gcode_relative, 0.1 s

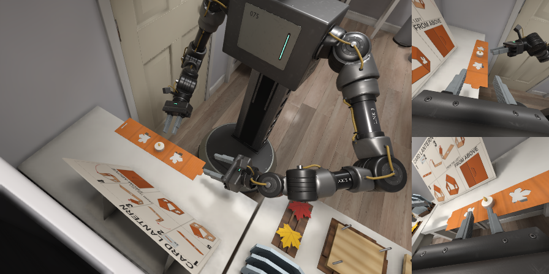R 508 -115 847, 86 39 -34, 27 -90 -34, 31. L 536 122 903, 14 -92 -37, -99 -15 0, 60. Base. Camera 875 316 1592, -48 -33 -81, -65 76 7

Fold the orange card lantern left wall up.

T1 G91 G1 X-5.3 Y1.6 Z-0.1 A3.9 B0.2 C-1.4 S28.5
